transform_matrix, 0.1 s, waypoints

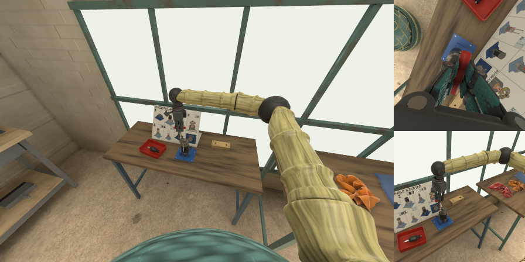R 827 35 274, 0 1 -100, 99 -11 0, 14. Camera 135 -9 824, 76 -8 -64, -10 -99 0
matrix: 0.107 0.994 -0.003 0.827 0.994 -0.107 0.006 0.035 0.005 -0.003 -1.000 0.274; gripper: 0.014

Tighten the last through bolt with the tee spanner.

matrix: -0.434 0.901 -0.003 0.827 0.901 0.434 0.005 0.036 0.006 -0.001 -1.000 0.275; gripper: 0.000
